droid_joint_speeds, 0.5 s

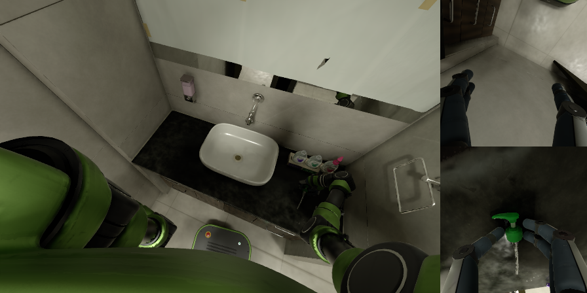R joints 32 17 61 38 -91 74, 487 -401 22, -6 2 -100, -33 -94 0, 30, tips 0 -24 145, 12 24 147, -12 23 147. L joints 73 -3 103 -35 -106 -66, 134 593 122, 7 19 -98, -98 -19 -10, 126, tips 0 75 145, 12 -74 147, -12 -74 146. Torso joints 814. Base. Camera 99 17 955, 51 13 -85, 24 -97 0

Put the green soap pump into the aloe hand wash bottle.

[0.00, 0.00, 0.00, 0.00, 0.00, 0.00, 0.94, 0.000, 0.014, -0.005, 0.000, -0.009, -0.004, 0.000, -0.011, -0.004, 0.00, 0.00, 0.00, 0.00, 0.00, 0.00, 0.00, 0.000, 0.000, 0.000, 0.000, 0.000, 0.000, 0.000, 0.000, 0.000, 0.000, 0.000, 0.000, 0.000]
